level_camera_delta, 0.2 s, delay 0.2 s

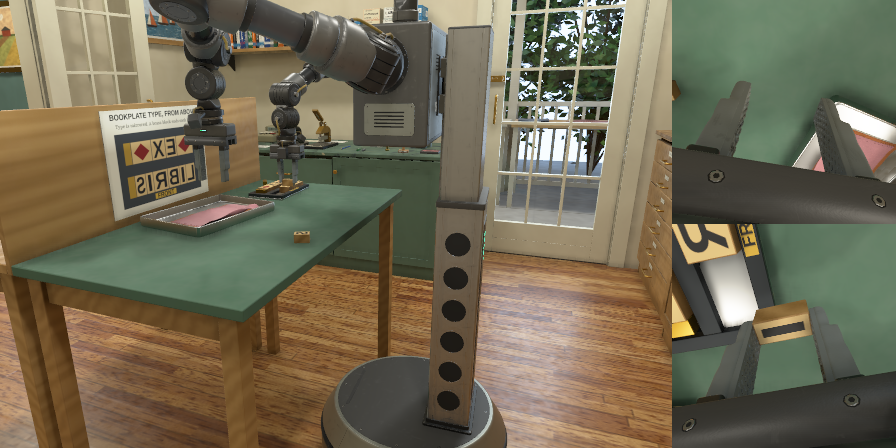R -171 314 1641, 0 100 -1, 94 0 -33, 39. L -291 201 1108, 0 100 0, -94 0 33, 51. Base. Camera 384, 0 28 96, 100 1 0

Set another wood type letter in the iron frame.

R472505548501505501497 L500500500 B500500500
